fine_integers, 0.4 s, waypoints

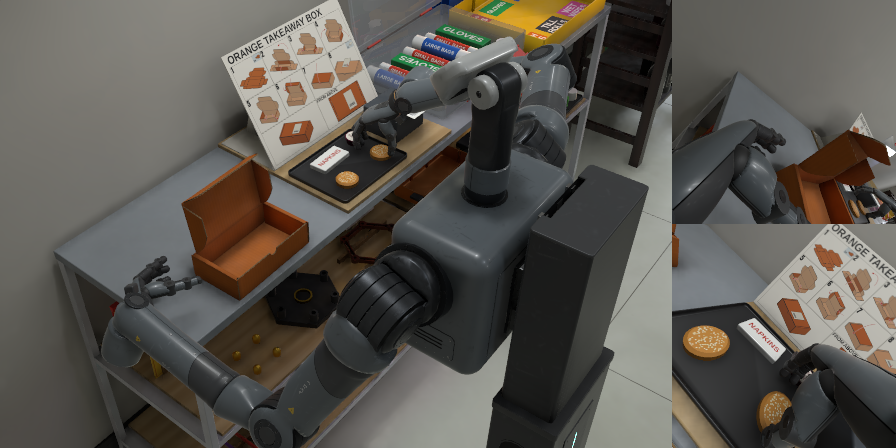R 605 -484 842, -1 0 -100, 98 19 -1, 69, tips 17 4 123, 27 90 125, 6 90 125, -16 90 121. L 623 157 882, -11 -99 -11, -96 8 26, 96, tips 17 12 122, 29 -105 124, 6 -106 125, -18 -106 121. Base. Camera -379 865 2002, 49 -59 -65, -78 -62 -2
60477,-48429,84220,-19998,-24210,121,6945,1707,394,12322,2749,8986,12486,560,8991,12479,-1646,9014,12116,62343,15728,88212,13341,-11461,8922,9600,1656,1164,12202,2897,-10516,12373,560,-10613,12482,-1787,-10576,12142,0,0,0

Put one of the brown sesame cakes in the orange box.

59591,-48670,83087,-20001,-24219,122,6942,1717,386,12323,2729,8979,12453,560,8986,12484,-1681,9005,12118,62336,15713,88219,13324,-11484,8937,9600,1667,1179,12198,2858,-10526,12369,560,-10635,12479,-1805,-10568,12147,1,0,2
